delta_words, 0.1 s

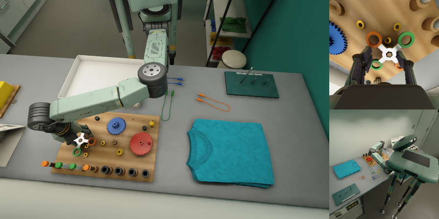R -374 673 185, 0 100 0, -77 0 -64, 63. Base. Camera 720, 0 90 44, 100 0 0

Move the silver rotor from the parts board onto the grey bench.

R up 11 close 9 B500500500
